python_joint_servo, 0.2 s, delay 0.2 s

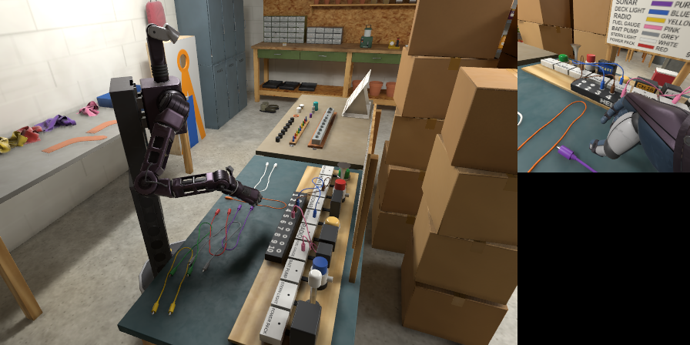R joints -39 29 35 120 54 -49 29, 311 -369 88, 29 43 -86, 83 -56 0, 18, tips 12 18 104, 13 61 105, 5 36 62, -8 34 55, -18 33 50. Torso joints 743. Base. Camera -35 -1387 838, 30 81 -50, 94 -35 -2
arm.servo_j([-0.682, 0.503, 0.618, 2.088, 0.945, -0.855, 0.500])
arm.gripper.move(0.018)
arm.move_thumb(0.012, 0.018, 0.104)
arm.move_index(0.013, 0.061, 0.105)
arm.move_middle(0.005, 0.036, 0.062)
arm.move_ring(-0.008, 0.034, 0.055)
arm.move_little(-0.018, 0.033, 0.050)
torso.move(0.743)
base.move(0.000, 0.000, 0.000)

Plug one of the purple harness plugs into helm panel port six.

arm.servo_j([-0.698, 0.374, 0.545, 2.025, 1.031, -0.689, 0.401])
arm.gripper.move(0.017)
arm.move_thumb(0.013, 0.019, 0.104)
arm.move_middle(0.005, 0.036, 0.063)
arm.move_little(-0.017, 0.033, 0.049)
